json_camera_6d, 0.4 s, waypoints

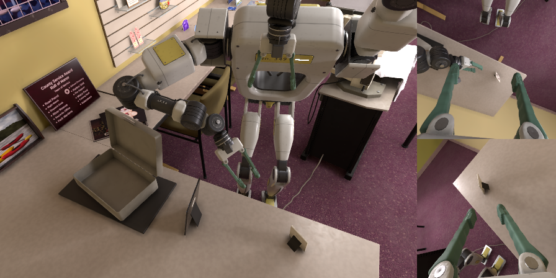R 154 153 1033, 56 82 8, -82 57 -11, 50. L 208 -182 899, 3 72 69, 99 8 -13, 124. Camera 1035, -3 -72 -69
{"right": {"position": [0.154, 0.153, 1.033], "rotation": [0.141, 0.003, -0.990, -0.817, 0.566, -0.115], "gripper": 0.050}, "left": {"position": [0.208, -0.182, 0.899], "rotation": [0.154, -0.686, 0.711, 0.988, 0.084, -0.133], "gripper": 0.124}}

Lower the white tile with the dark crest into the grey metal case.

{"right": {"position": [0.276, 0.245, 0.970], "rotation": [0.389, 0.210, -0.897, -0.834, 0.494, -0.246], "gripper": 0.050}, "left": {"position": [0.209, -0.182, 0.899], "rotation": [0.154, -0.687, 0.710, 0.988, 0.085, -0.132], "gripper": 0.124}}
